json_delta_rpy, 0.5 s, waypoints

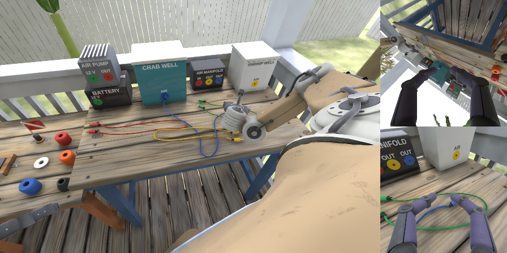R 364 -602 876, 40 -79 -47, -90 -43 -5, 27, tips 0 -22 146, 0 22 146. L 314 81 1056, 26 -73 -63, 48 66 -57, 27, tips 0 22 146, 0 -21 146. Base. Head -42 48. Camera 78 -54 1379, 50 -45 -74, -67 -74 0

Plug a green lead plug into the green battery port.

{"right": {"position": {"x": 58.3, "y": 22.7, "z": 0.9}, "rotation": {"roll": -5.2, "pitch": -3.4, "yaw": 32.6}, "thumb": {"thumb_x": 0.0, "thumb_y": -0.4, "thumb_z": 0.0}, "index": {"index_x": 0.0, "index_y": 0.5, "index_z": -0.4}}, "left": {"position": {"x": -0.1, "y": -0.1, "z": 0.0}, "grip": 0.22, "thumb": {"thumb_x": 0.0, "thumb_y": 0.2, "thumb_z": -0.4}, "index": {"index_x": 0.0, "index_y": -0.3, "index_z": 0.1}}, "base": {"forward": 0.1, "left": -0.1, "turn_left": 0.0}}
